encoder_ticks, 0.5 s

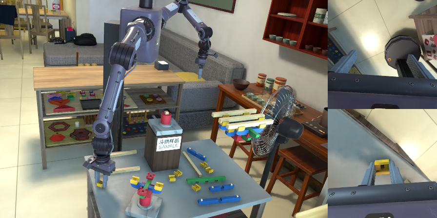R joints 17 84 -118 75 11 9 21, 27 -602 17, 0 0 -100, -96 28 0, 27. L joints -46 120 25 118 -59 7 138, 398 331 290, 0 0 -100, 0 -100 0, 110. Torso joints 900. Base. Camera 357 -1580 854, -8 91 -41, 99 14 10
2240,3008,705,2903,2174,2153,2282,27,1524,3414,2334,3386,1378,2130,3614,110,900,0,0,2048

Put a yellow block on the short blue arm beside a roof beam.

2254,3068,718,2965,2148,2151,2248,0,1525,3414,2334,3386,1378,2130,3614,110,900,0,0,2048
